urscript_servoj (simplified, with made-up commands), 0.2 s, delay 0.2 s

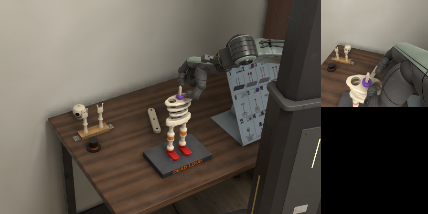R joints -104 -30 138 -40 -89 100, 153 283 261, -4 41 -91, 100 9 0, 19, tips 22 29 129, 23 83 130, 8 52 90, -13 49 79. Torso joints 775. Base. Camera -1129 777 1216, 76 -25 -60, -28 -96 3
servoj([-1.8070, -0.5287, 2.3998, -0.6963, -1.5578, 1.7532])
rq_move(213)
set_thumb([0.022, 0.029, 0.129])
set_index([0.023, 0.083, 0.130])
set_middle([0.008, 0.052, 0.090])
set_ring([-0.013, 0.049, 0.079])
set_torso([0.775])
set_base([0.000, 0.000, 0.0000])

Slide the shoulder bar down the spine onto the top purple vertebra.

rq_move(109)
set_thumb([0.023, -0.005, 0.149])
set_index([0.020, 0.119, 0.150])
set_ring([-0.013, 0.049, 0.080])
set_base([0.000, 0.000, 0.0003])
